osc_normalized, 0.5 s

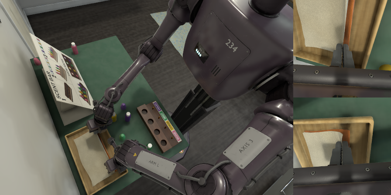R 526 -89 39, 29 2 -96, -95 -6 -29, 2. L 513 110 38, 29 2 -96, -95 -6 -29, 2. Base. Camera 528 200 909, -34 -36 -87, -88 45 15

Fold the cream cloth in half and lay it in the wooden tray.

[-0.030, -0.002, -0.028, 0.000, 0.000, 0.000, 1.00, -0.031, -0.004, -0.030, 0.000, 0.000, 0.000, 1.00, 0.000, 0.000, 0.000]
